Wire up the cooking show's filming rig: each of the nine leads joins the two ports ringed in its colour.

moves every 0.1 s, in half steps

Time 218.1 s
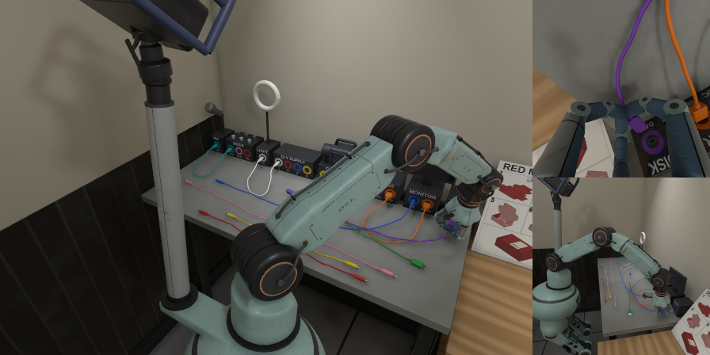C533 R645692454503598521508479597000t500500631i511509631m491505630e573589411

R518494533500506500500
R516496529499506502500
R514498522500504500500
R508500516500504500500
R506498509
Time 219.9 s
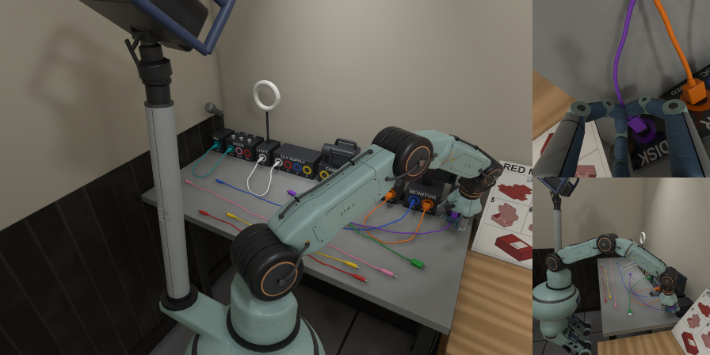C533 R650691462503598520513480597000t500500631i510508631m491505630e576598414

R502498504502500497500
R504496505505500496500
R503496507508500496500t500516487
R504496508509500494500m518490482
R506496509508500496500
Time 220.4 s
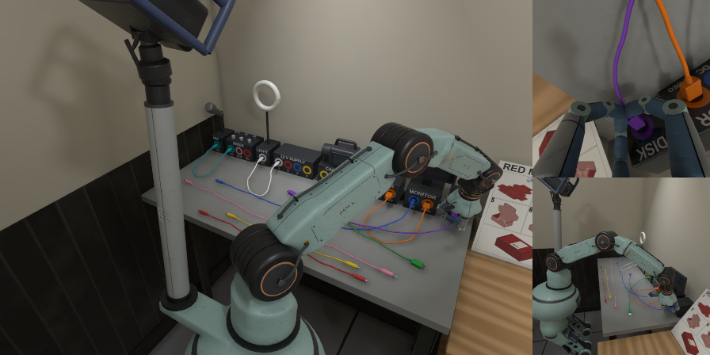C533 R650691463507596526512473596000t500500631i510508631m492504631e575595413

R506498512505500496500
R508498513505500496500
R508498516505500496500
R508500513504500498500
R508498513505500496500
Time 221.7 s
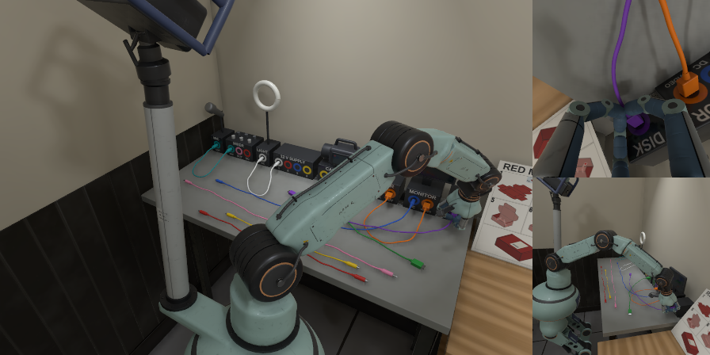C533 R651690464510594531510468594000t500499631i511507631m492503631e574593413

R506498509
R503498502
R500498500
R501500498
R500498497
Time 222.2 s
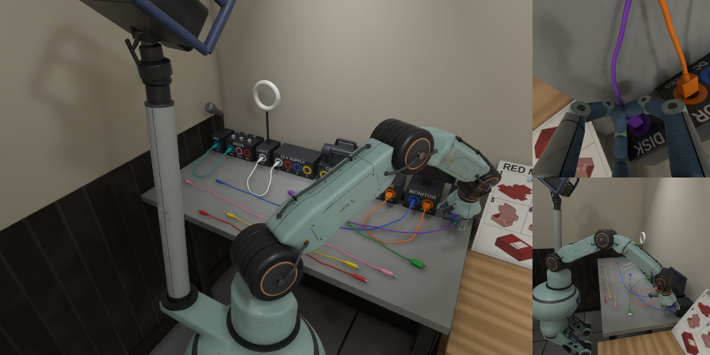C533 R650690464510594532510467594000t500500631i510508632m492504631e574592412

hold
Rt500516486
Ri479486480
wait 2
Rt500513488i481487483m517491484
Rt500501495i490492491m508496492
Rt500487501i501498499m497502500
Rt500482503i506501501m493505502
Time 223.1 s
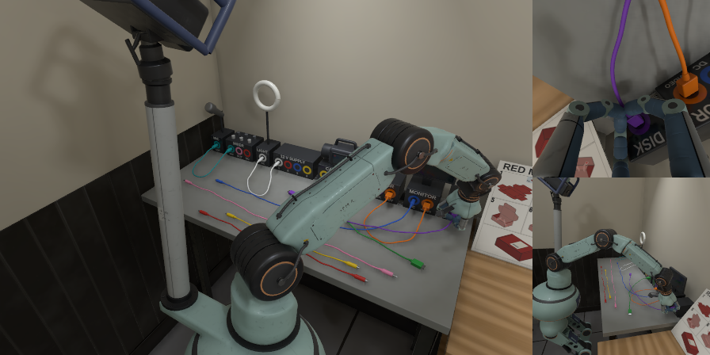C533 R651690464510594532510467594001t500497631i511506631m490504630e574592412

Rt500482502i506504501
Rt500488501
Rt500497499m497503501
Ri500500501m499501500
R498496499t500502500i499500500
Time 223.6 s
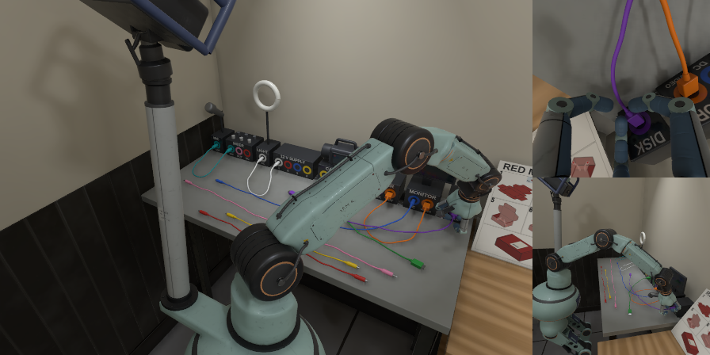C533 R650690464510594532510467594023t500480632i517510633m484509633e574592412

R496488495
R492474487t500501500
R486460478
R478448469499502502500
R470438459499508504500
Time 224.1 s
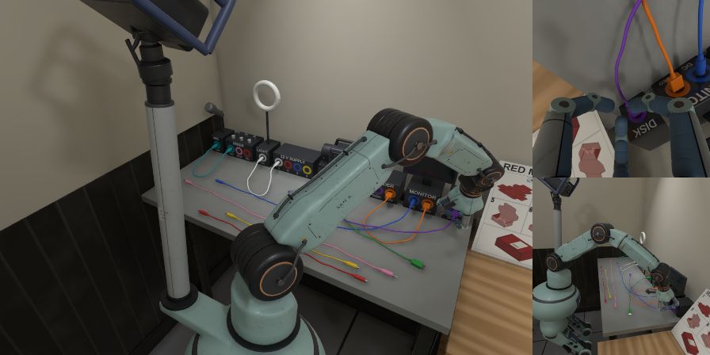C533 R647682459510594531511468594021t500481633i516510633m484509633e570583409

R469448458498516506500
R471470469497526510500
R477490481496534512500
R481498486495536514500
R479500488495534514500
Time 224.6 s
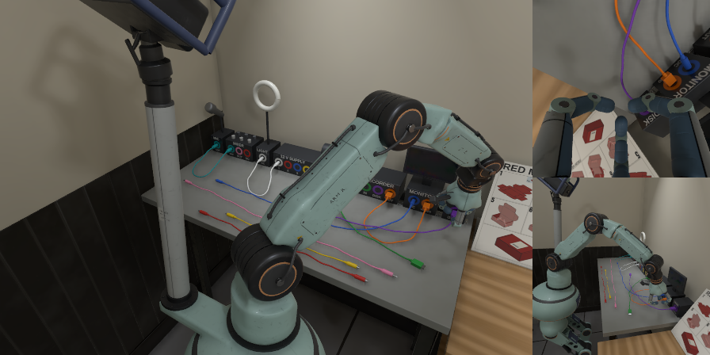C533 R640674451509596527537472589021t500481633i516510633m484509633e563573406

R478500486495536511500
R478502486496536509500
R479500488496536509500
R481500486495534511500
R479502485495536511500
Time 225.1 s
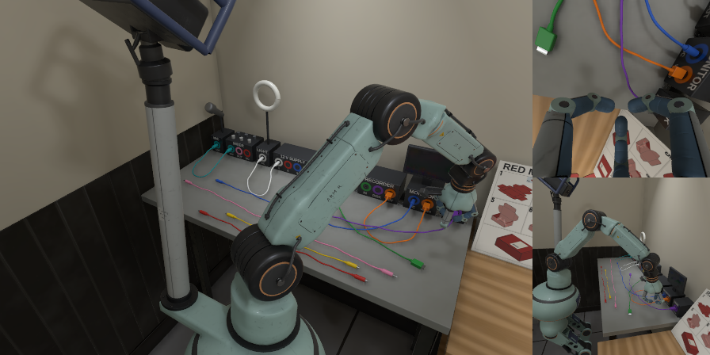C533 R634674447508598520567480572021t500481633i516510633m484509633e560570406

R478502486496536509500
R479500488495536506500
R481500486494536508500
R481500486494536508500
R478500486495536506500
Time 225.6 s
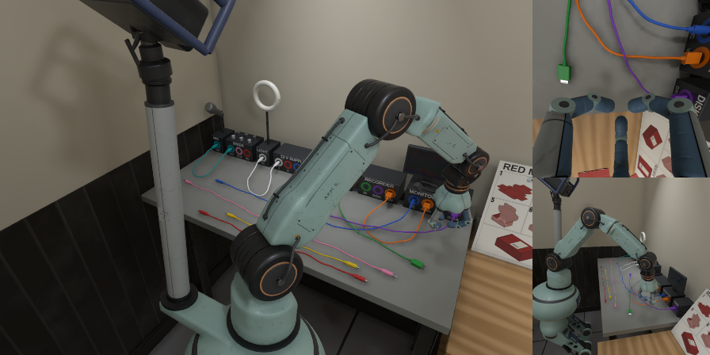C533 R628675443506599513589489545021t500481633i516510633m484509633e557567406

R478500486494536505500
R478500486494536505500
R481500486494536505500
R481500486494536505500
R479502488495536504500
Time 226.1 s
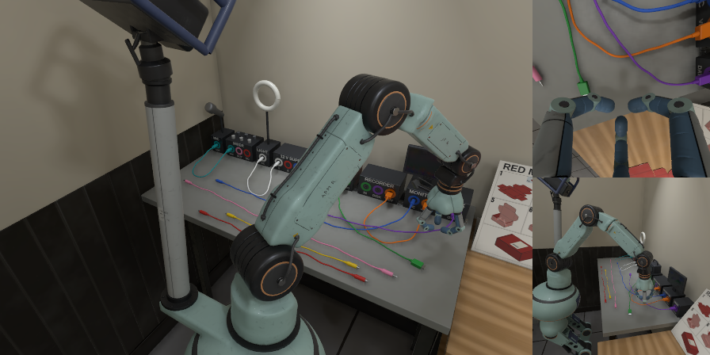C533 R623675439505600506599495512021t500481633i516510633m484509633e554565405

R478502486493536503500
R479500485493536503500
R476502482493536503500
R466508478493538503500
R458516472494530501500
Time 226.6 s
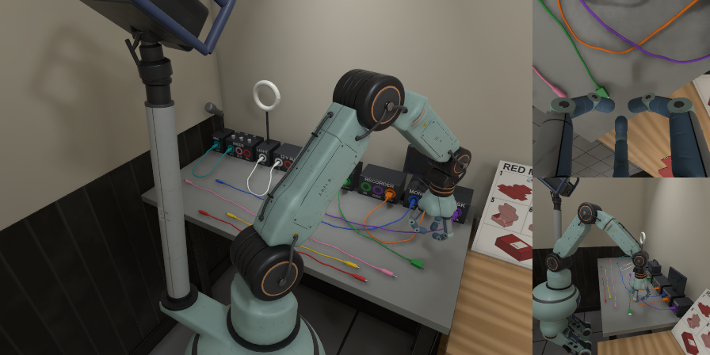C533 R616676434503600498597497477021t500481633i516510633m484509633e551562405

R452522468497516500500
R455524470499506502500
R469518478
R482510487
R490506493
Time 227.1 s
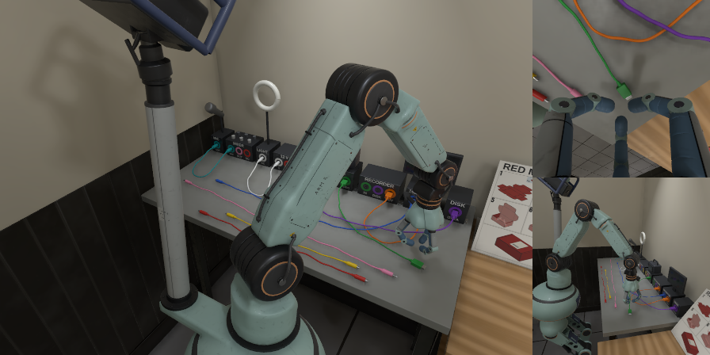C533 R606681427503600497595497470021t500481633i516510633m484509633e547559403

R495504496
hold
hold
hold
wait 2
R496508502500502500500t500494500i505503500m495503500
